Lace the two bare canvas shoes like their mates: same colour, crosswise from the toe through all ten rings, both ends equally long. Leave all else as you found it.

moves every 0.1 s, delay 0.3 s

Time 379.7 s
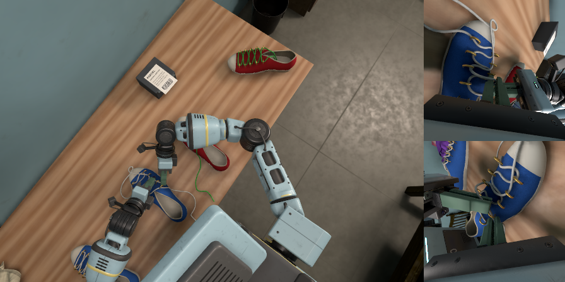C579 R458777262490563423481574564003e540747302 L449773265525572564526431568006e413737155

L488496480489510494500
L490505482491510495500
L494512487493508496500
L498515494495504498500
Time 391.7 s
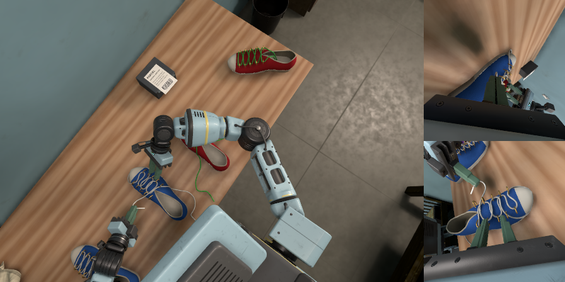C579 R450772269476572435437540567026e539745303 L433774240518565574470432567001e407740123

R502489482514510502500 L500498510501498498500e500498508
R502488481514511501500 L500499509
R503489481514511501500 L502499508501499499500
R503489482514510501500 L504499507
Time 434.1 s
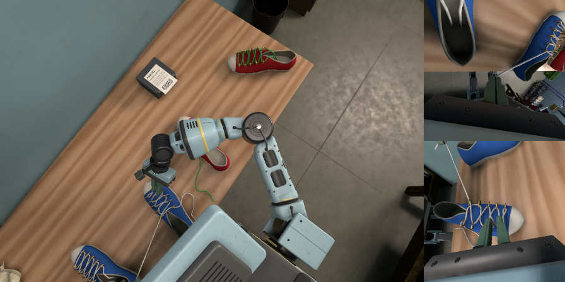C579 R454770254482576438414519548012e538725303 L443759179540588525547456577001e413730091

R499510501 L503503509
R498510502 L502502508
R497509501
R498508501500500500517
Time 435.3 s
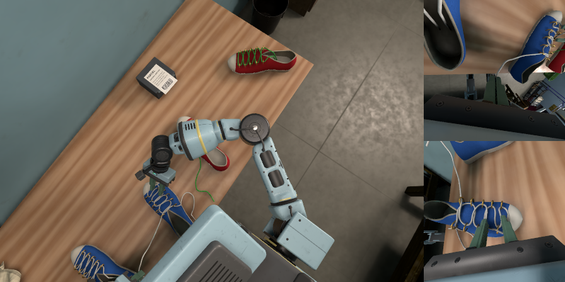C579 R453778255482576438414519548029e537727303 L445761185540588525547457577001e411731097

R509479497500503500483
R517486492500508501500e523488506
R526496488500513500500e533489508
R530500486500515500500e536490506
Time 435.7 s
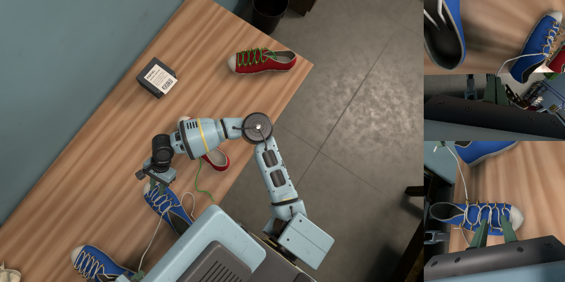C579 R454772255481576438415519549028e538726303 L445761185540588525547457577001e411731097

R528500486500514500500
R524501487500512500500
R519500490499510500500
R513501494499507500500
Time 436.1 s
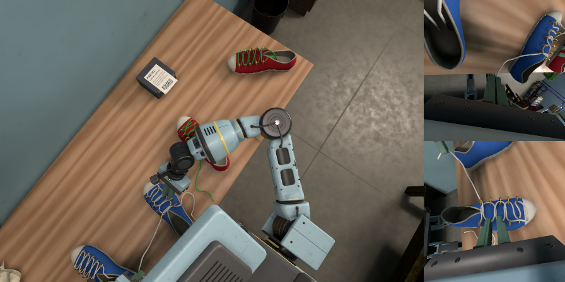C579 R464769250471576442424518563012e551720306 L445761185540588525547456577001e411731097

R507501496500504499500
R503500498
R501500500500500500500
hold
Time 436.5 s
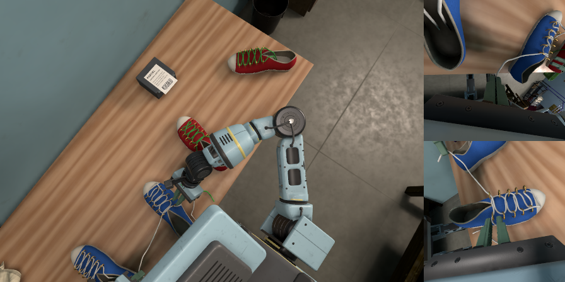C579 R473770245461576447436519574012e562719307 L445761185540588525547456577001e411731097

R500500500
hold
hold
R498503498
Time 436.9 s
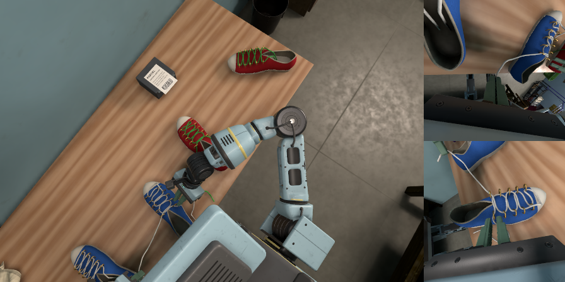C579 R473770245461576448436519575012e562719307 L445761185540588525547457577001e411731097

R497506497
R496507495
R496507494
R497507495
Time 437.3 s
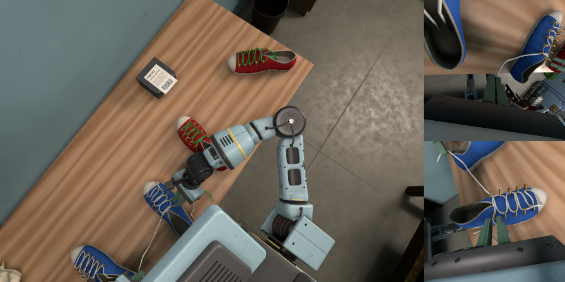C579 R473771244461576448436519575012e562719307 L445761185540588525547457577001e411731097

R498505497500501500500e495498499
R499502498e497497499
Re500498500
R500501500
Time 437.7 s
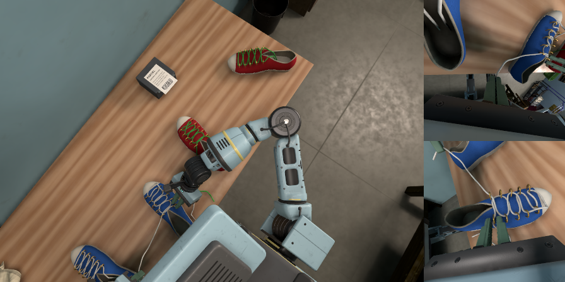C579 R471774242461576448436519575012e559719307 L445761185540588525547457577001e411731097

R499500501500500500489
hold
R500500500
hold
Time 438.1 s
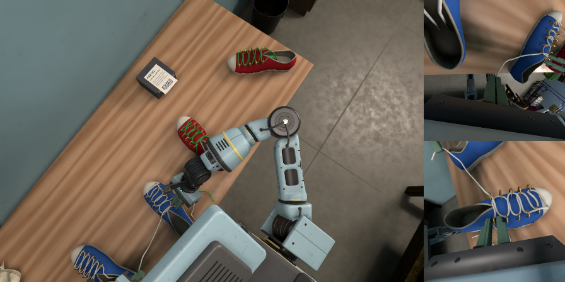C579 R471774242461576448437519575010e558719307 L445761185540588525547457577001e411731097

L500500499
L497499496500502500500
L493498492501505500500
L489497487501509501500
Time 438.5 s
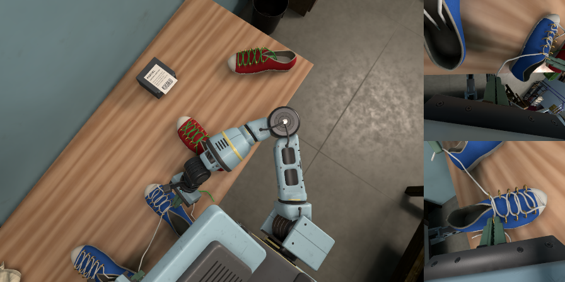C579 R471774242461576448437520575003e558719307 L445761185540588525547457577001e411731097

L486496483500511501500
L485496481500512501500
L485496481500512501500
L485496483500512502500e503495492
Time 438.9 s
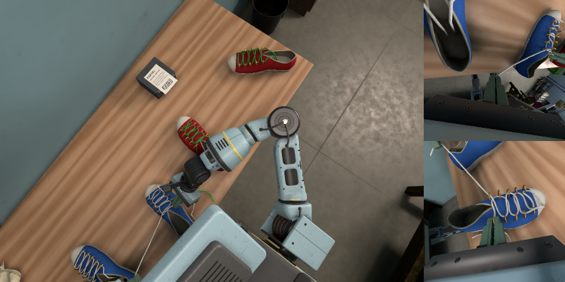C579 R471774242461576448437520575003e558719307 L441760181542588522554456572001e412731094

L487497485500511502500e502497495
L490498489500508501500e501500498
L494499493500504500500e501500498
L497498496
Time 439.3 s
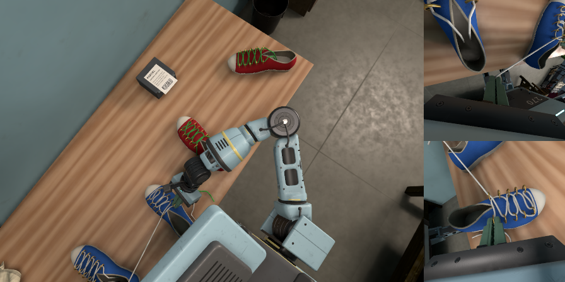C579 R471774242461576448437520575003e558719307 L435758173544589515567457560001e413730091

hold
hold
L500500500
hold
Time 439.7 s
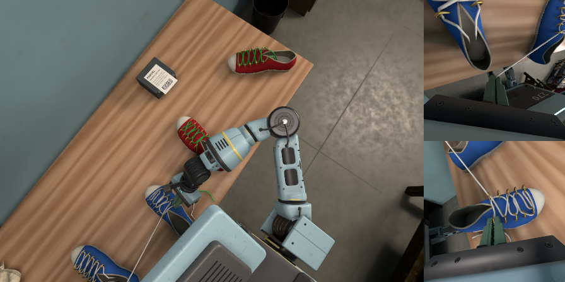C579 R471774242461576448437520575003e558719307 L432757170544589512571457556001e414730089

L502501501499501501500
L507503503499503503500
L514507508500505506500
L523511513500507509500
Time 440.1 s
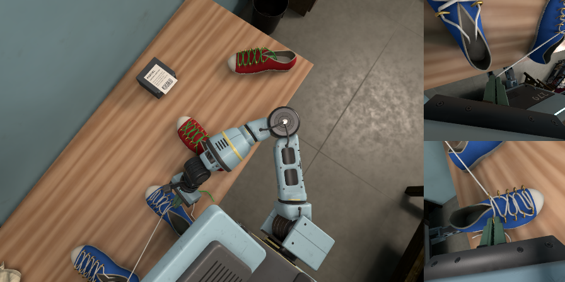C579 R471774242461576448437520575003e558719307 L432757170544589512571457556001e414730089

L528516516500509511500
L529522517500510512500
R500500500501500501510 L527529516500510512500
R500500500501500501509 L523536513500509510500e493507527
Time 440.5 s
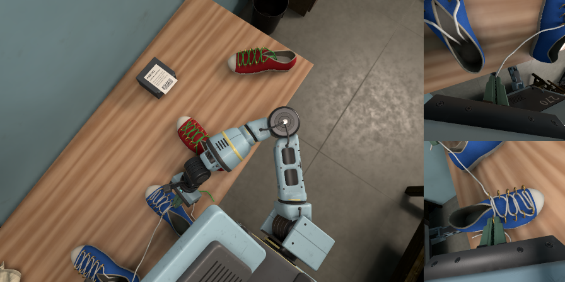C579 R471774242461576448437520575003e558719307 L440761174535593508580466550001e412730094

R502497502 L519538510501507508500
R504491506 L515535508501505506500
R505489508 L510530505500503504500
R506490507 L506526503500502502500
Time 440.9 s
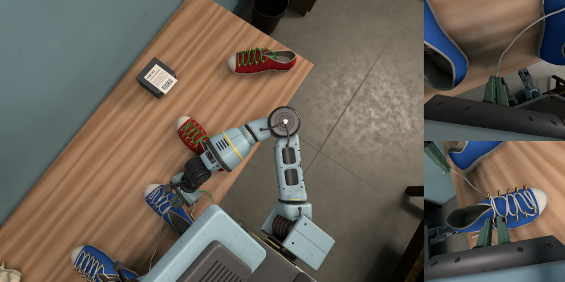C579 R471774242461576448437519575012e558719307 L451775181519598504591480538001e408732108

R504493505 L504520502
L503514501
L501508500500500500515
R500500500 L500503500
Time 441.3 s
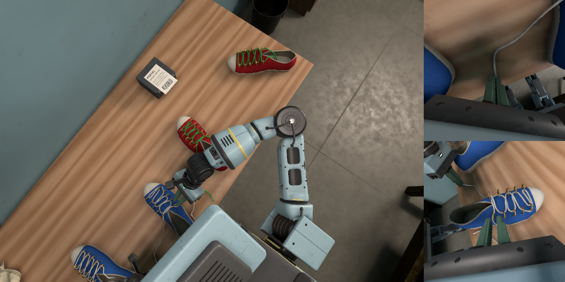C579 R473770245461576448437518575012e562718307 L455788183515599503593485533001e407739115

hold
hold
L500496500
L499488500
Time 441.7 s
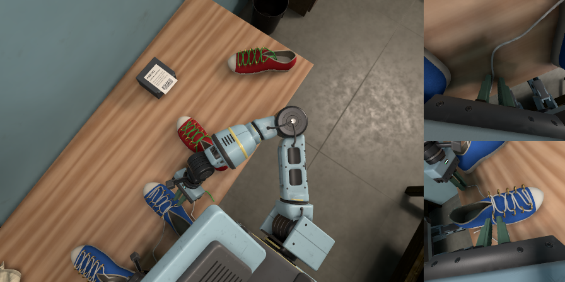C579 R474769245461576448437519575012e563718307 L455791183514599504593485533016e408741115

L498476500
L498462500
L497458507500503500500e498475508
L495464519501509499500
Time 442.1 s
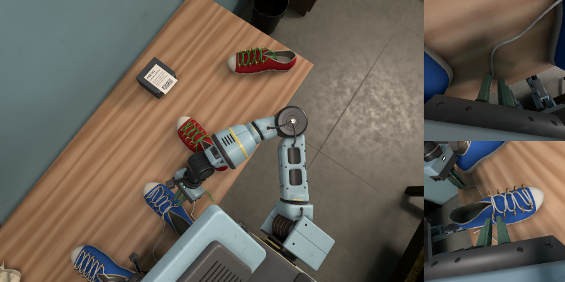C579 R474769245461576448437519575012e563718307 L455787183515599504593485533016e407740115

L494475530502514498500
L494487535502517498500
L494496537502517498500
L494499538503517498500
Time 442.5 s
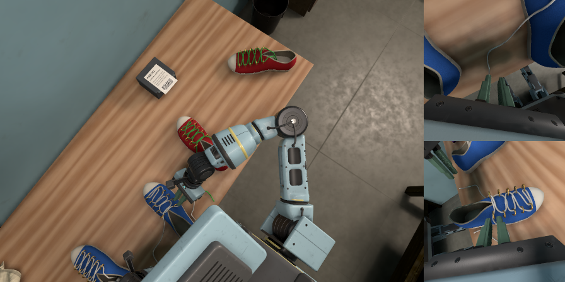C579 R474769245461576448437518575012e563718307 L454771189516599504596484524016e407731119

L495499538503517497500
L495499538503517498500
L494500538503518498500
L494501537503518498500
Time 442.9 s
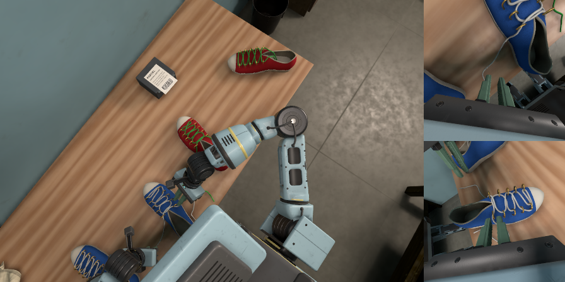C579 R474769245461576448437519575012e563718307 L451768205520598502598480498016e407731134

L494501537503517498500e510499531
L494500538503517498500e513497534
L495500538503518498500e515498534
L495502538503518498500
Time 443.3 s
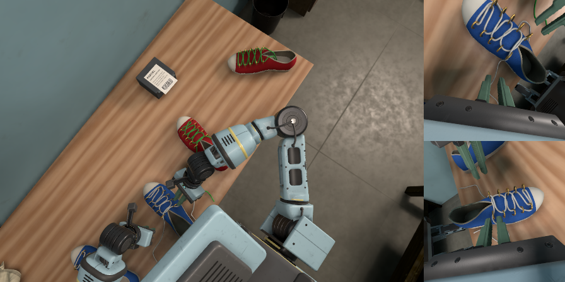C579 R474769245461576448437519575012e563718307 L449768222525597499593476470016e411733149

L494503537503517499496
L494503537504517499500
L495503534503516498500
L495503529502513499500
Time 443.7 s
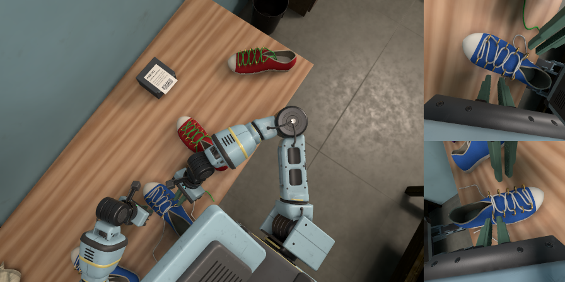C579 R474769245461576448437519575012e563718307 L446769239528596495580474446016e417732164

L496502522502509500500
L498501513502506500500
L499500507501504500500
L499500503
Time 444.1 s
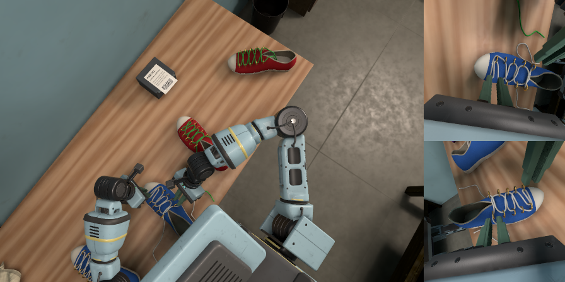C579 R474769245461576448437519575012e563718307 L444770253529595492565474429012e428731179

hold
hold
hold
L500501500502499502500
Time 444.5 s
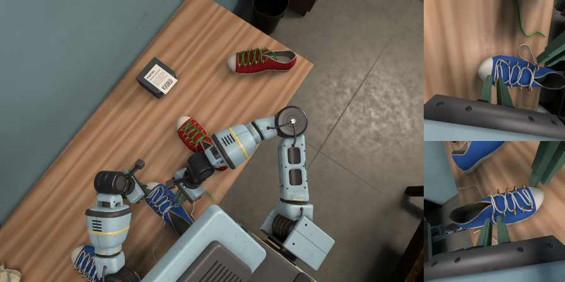C579 R474769245461576448437519575012e563718307 L444770256529595492562475425012e433730184

L500502500504498504500
L499504499506496507500
L499506499508495511500
L499507499510494512500e483497480
L500506499510494512500e485497480
